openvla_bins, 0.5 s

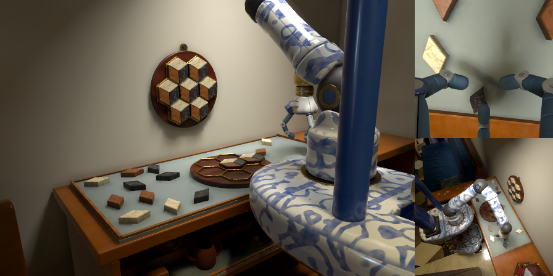R 328 1 1183, 2 97 24, -24 -23 94, 47, tips 0 -31 133, 27 16 133, -27 16 132. Base. Camera 374, -3 -97 -25

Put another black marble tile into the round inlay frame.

170 135 159 128 87 116 84 128 128 128 128 128 128 128 128 128 128 128 128
